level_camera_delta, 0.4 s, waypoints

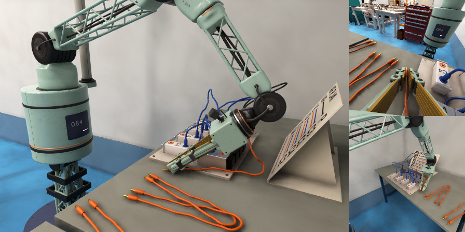R 6 381 727, -77 62 14, 18 0 98, 11. Base. Camera 1208, 0 29 96, 100 0 0

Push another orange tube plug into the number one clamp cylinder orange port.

R512402493496504496489 B500500500
